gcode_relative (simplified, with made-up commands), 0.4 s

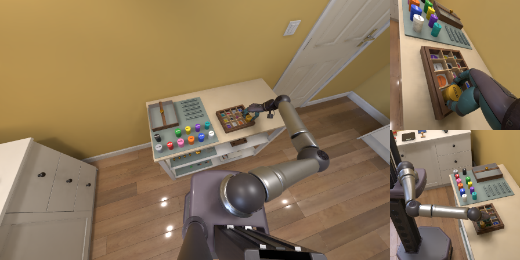R 584 -206 58, -1 1 -100, 44 90 0, 33, tips 15 23 124, 25 71 125, 7 71 125, -10 43 56, -22 42 51. Base. Camera 10 154 813, 51 2 -86, 4 -100 0

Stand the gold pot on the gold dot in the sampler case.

G91 G1 X0.0 Y0.0 Z0.0 A0.0 B0.0 C0.0 S38.2
M100 (thumb) -4.7 -44.3 17.9
M100 (index) 3.9 28.0 8.1
M100 (middle) 2.1 24.3 8.2
